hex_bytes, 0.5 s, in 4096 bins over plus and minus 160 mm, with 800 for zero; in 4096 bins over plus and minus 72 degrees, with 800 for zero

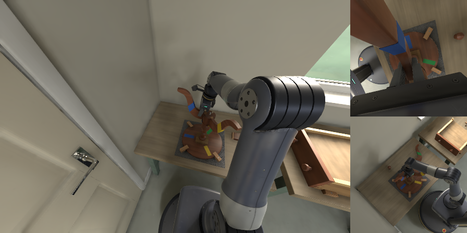R 149 498 484, -17 98 5, 26 0 96, 18. Base. Camera 785, 0 74 67, 100 0 0

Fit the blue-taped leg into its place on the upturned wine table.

7E67FF894800800800FD6800800800
